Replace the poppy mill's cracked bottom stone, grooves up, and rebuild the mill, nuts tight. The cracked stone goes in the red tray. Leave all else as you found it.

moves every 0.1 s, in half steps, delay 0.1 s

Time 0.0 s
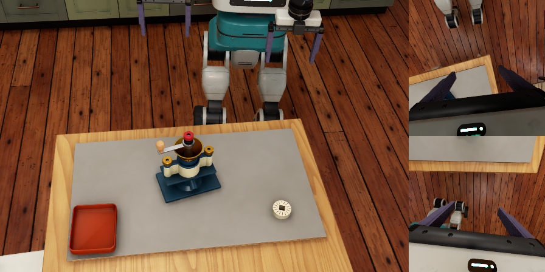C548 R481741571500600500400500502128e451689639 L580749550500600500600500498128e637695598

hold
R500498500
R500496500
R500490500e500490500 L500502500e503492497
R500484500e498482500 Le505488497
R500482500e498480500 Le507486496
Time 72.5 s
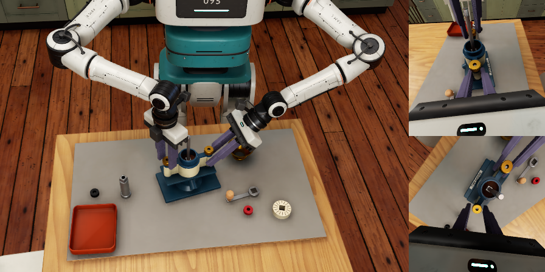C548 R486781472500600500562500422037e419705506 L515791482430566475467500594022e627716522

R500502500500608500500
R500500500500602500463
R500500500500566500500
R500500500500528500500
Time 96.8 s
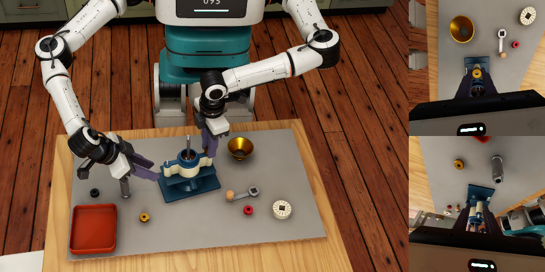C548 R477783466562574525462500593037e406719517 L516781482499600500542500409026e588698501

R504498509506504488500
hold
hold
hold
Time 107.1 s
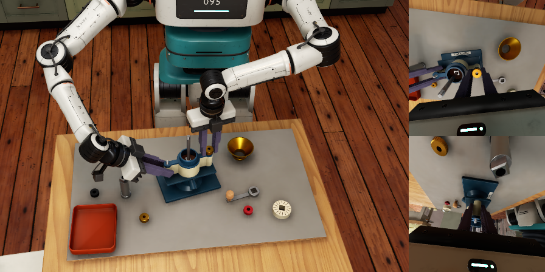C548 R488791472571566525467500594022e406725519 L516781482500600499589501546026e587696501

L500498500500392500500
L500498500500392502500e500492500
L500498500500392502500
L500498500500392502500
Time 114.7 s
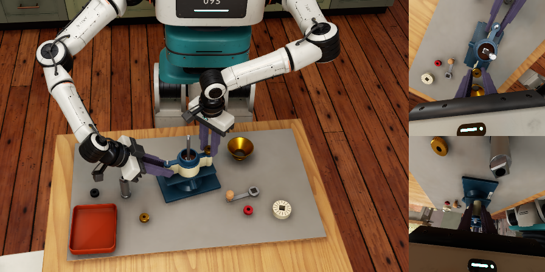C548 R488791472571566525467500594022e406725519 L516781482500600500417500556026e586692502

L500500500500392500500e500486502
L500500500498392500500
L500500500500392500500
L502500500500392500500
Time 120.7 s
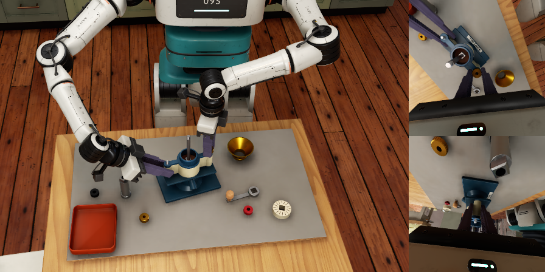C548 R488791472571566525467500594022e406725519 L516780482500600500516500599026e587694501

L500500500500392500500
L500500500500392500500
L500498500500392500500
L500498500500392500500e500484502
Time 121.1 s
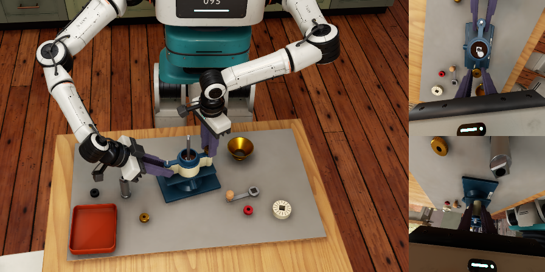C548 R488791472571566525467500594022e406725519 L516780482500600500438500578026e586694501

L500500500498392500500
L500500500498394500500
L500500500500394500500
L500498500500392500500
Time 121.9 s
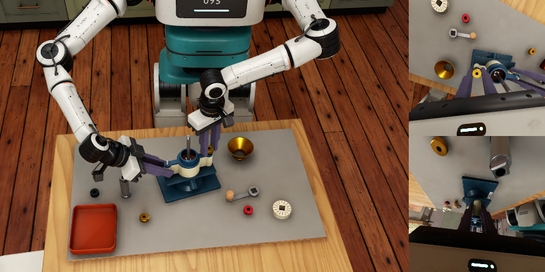C548 R488791472571566525467500594022e406725519 L516780482500600500427500431026e585690502

L500500500500394500500e494486501
L500498500500400500500
L500494500500438500500
L500492500500478500500
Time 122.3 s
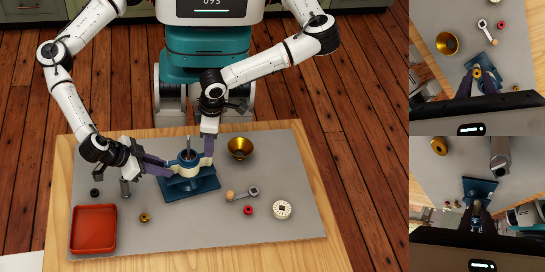C548 R488791472571566525467500594022e406725519 L516780482500600500494500400026e584687502

hold
hold
hold
R500498500500500500514 L502488501
L503474503
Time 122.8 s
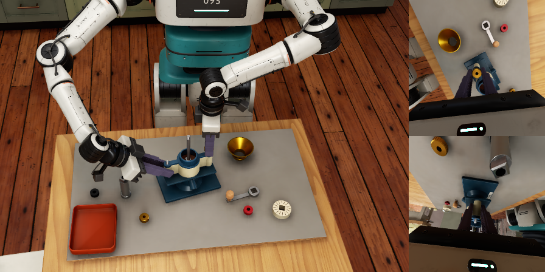C548 R488791472571566525467500594022e406725519 L516779482500600500498500400026e584686502

L512464506500504500500
L527460510500508500500
L551464523500514500500
R498500500 L574474534500520500500
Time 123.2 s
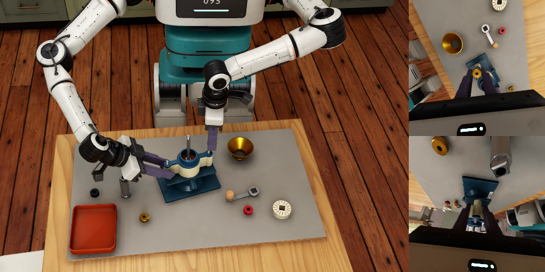C548 R488791472571566525467500594036e406725519 L519772483500600499495499400026e588682504

R491494498 L589486539502524500500
R483484496 L593498540502526500500
R471472490 L582524536502524500500
R462462486499500502540 L569552533501520498500e555520524
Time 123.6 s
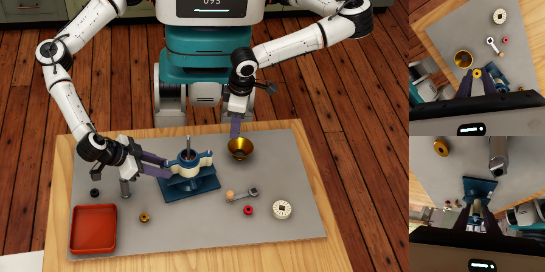C548 R486789472571566525467500594036e405724520 L538769491499600499477499403026e608679511

R471458488496500509540 L564576528501518498500e543530519
R489456496493498516540 L562586527500518500500e546538520
R514456507492498527540 L564590528500518500500
R536454514488500538531 L562588529500518500500
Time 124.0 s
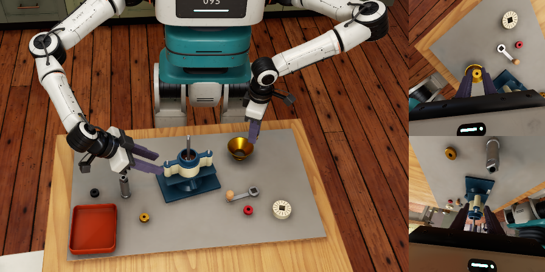C548 R480780470566571523467501594055e402718520 L553784498499600500463500407026e620686516

R550446519484500547500 L555582526500518500500e541562527
R556438520481498552500 L548574520500514500500e535560527
R554436518482500554500 L531564511500508498500
R549438517483502549500 L513552505e508548508
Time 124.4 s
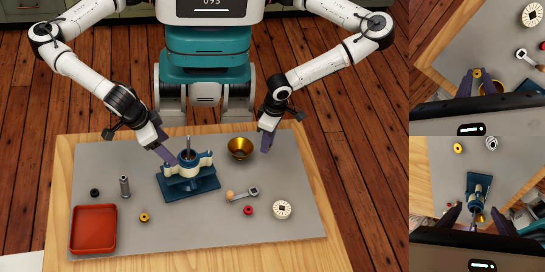C548 R490768473538592514466500594086e407705513 L565803503499600500451500413026e629698521

R540446515485500542500 L502536501e508536506
R534458513487500534500 L502524501498500500500e500518502
R523472509493500522500 L500510500
R512482506496500511500
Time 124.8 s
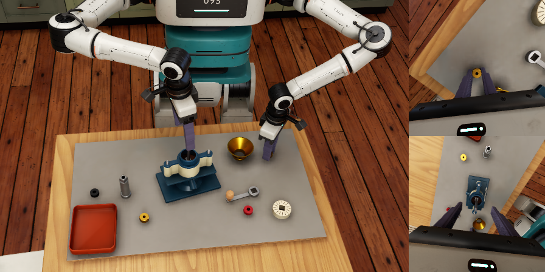C548 R499757476508600503466500594086e426690503 L567811504500600500450500413026e629706522

R506492501499500504500
R502498500
R500500500500500500500
hold
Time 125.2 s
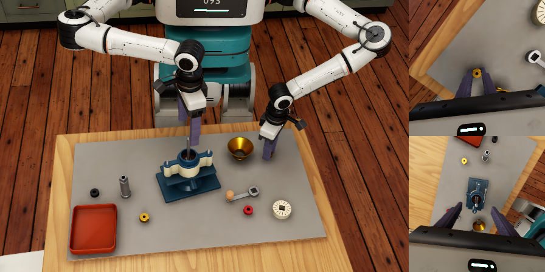C548 R501753477499600500466500594086e430687502 L567811504500600500450500414026e629706522

R502502500 L500506500500500500515
R501510498
R501522498
R501542498
R502558500500502500500
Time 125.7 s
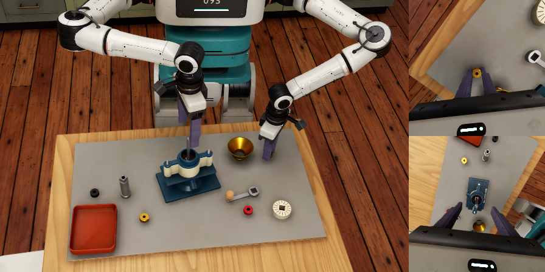C548 R501756477500600500466500594086e430688502 L567811504500600500450500414027e629706522

R500568500 L498500499
R500574500 L498496500
R500576500 L500488500
R500572500 L500478500
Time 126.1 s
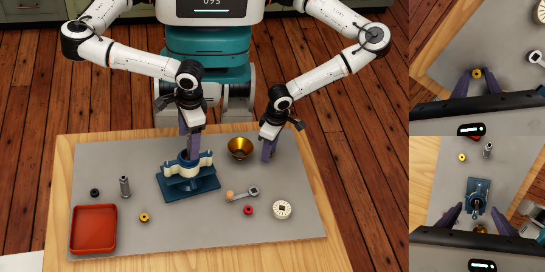C548 R501770477499600500467500594086e431696501 L567812504500600500450500414041e629706522

R500564500e503522497 L500464500
R500552500e502516500 L500454500
R500536500e504516499 L500460500
R500522500e502512500 L500472500
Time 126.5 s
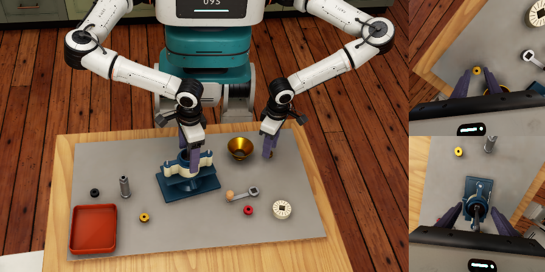C548 R501785477500600500467500594086e432702500 L567805504500600499450499414041e631702523

R500510500 L500486500
R500502500
hold
R500500500500500500460
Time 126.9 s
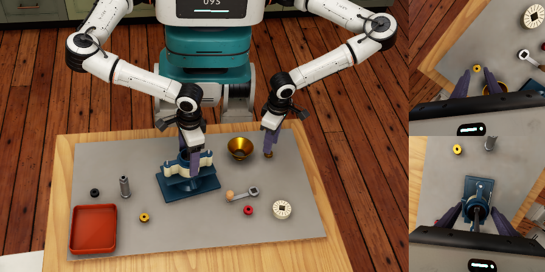C548 R501788477500600500467500594086e432703500 L567801504500600500450500414041e632700524

R500500500500500500460
R500500500500500500460
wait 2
R500500500500500500460
R500498500500500500490
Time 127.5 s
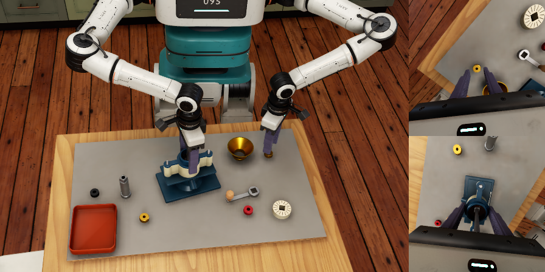C548 R501788477500600500467500594068e432703500 L567801504500600500450500414041e632700524

R500490500500500500490
R500476500500500500490
R500450500
R502428500
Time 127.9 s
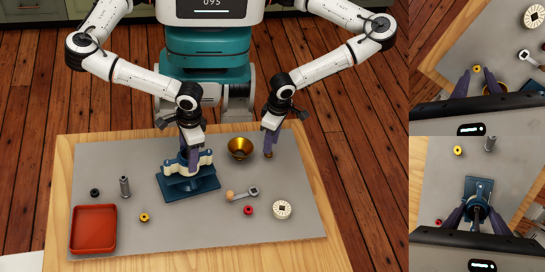C548 R501785477500600500467500594068e432703500 L567801504500600500450500414041e632700524

R502414500
R502412500
R500414500
R500414500
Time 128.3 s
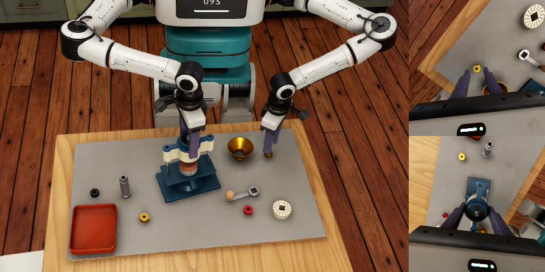C548 R501767477500600500467500594068e431695501 L567801504500600500450500414041e632700524

R500416500
R500422500
R500440500
R502462500
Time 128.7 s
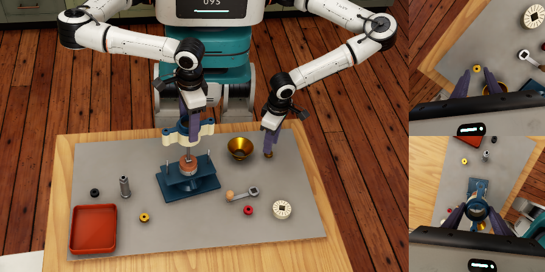C548 R501752477500600500467500594068e430686502 L567801504500600500450500414041e632700524

R502480500
hold
R500496502
hold
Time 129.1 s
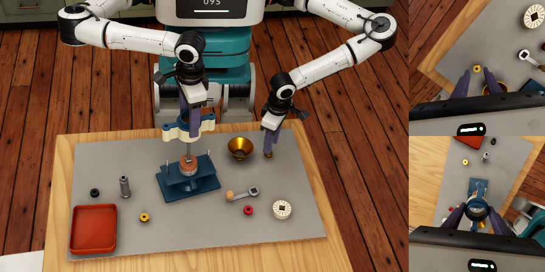C548 R501747477500600500467500594068e431684502 L567801504500600500450500414041e632700524

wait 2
R500498500
hold
R498498500
hold
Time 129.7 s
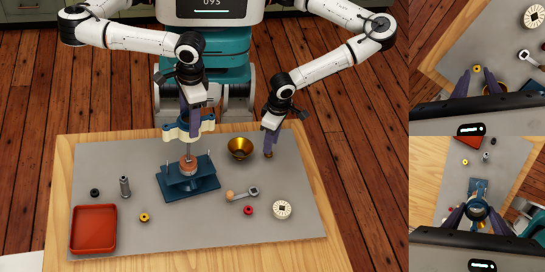C548 R501747477500600500467500594068e431684502 L567801504500600500450500414041e632700524

hold
hold
R492484502500496500500 L491492496500502500490
R482474504500494500500 L480480492500506500500
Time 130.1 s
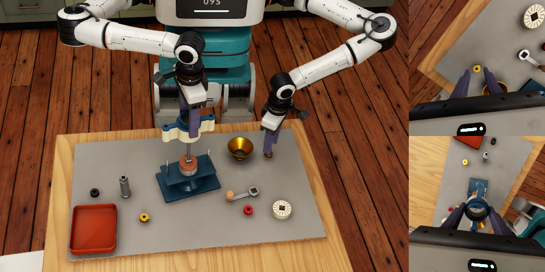C548 R501747477500600500467500594068e431685502 L567801504500600500450500414041e632700524

R465462508500488500500 L461460484500512500500
R449460512500484500500 L446442478500518500500e461468466
R441484512500482500500 L432428473500522500500e450460460
R439520512500480500500 L422420467500524500500e443456460
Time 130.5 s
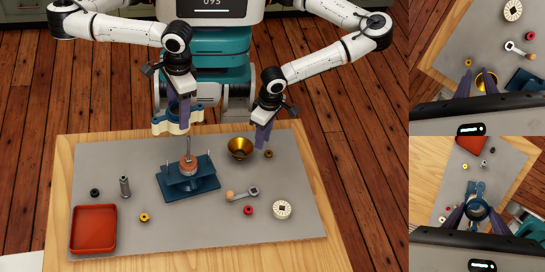C548 R492740479500600499457501590068e424682505 L557790500500600500440500420031e626696519

R439556512502480500500 L420418465500524500500
R439578510502480500500 L420416465500524500500
R435592513500480502500e444542532 L421418467500526500500
R433594513500478502500e448538535 L421418467500526502500
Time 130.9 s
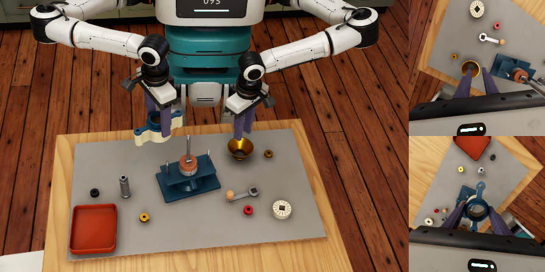C548 R478755481500600500443500583068e411690511 L539772492500600500426500432031e612687511

R436592515500478500500e449544538 L421416467500524502500
R436592515500478500500e452542542 L421420467500524500500
R433594513500478502500e460536540 L419438468498526500500
R435592513502478501500e464532539 L418458466498526500500
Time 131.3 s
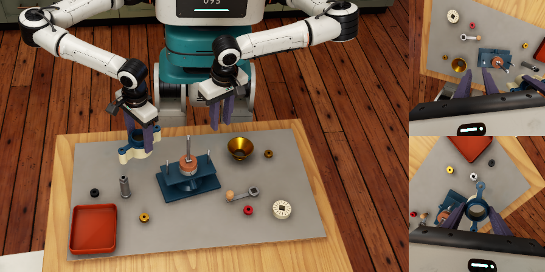C548 R464777485500600500430500571068e400699520 L521754485500600500414500448031e595680506

R441586512502480500500e471528535 L420486465500524500500
R447580510500482500500e477528532 L425510470500522502500
R464566506500488500500e490522517 L448518477499516502500
R484552504e499518504 L470514484496510501500
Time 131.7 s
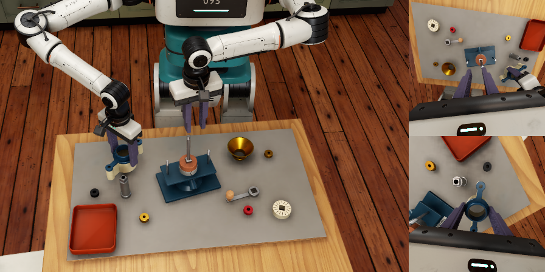C548 R451798487500600500420500560068e393706528 L504752478500600501406500465031e576680503

R496534501e503512497 L488508493
R500520502e503508497
R500506500498500500500e503502497
hold
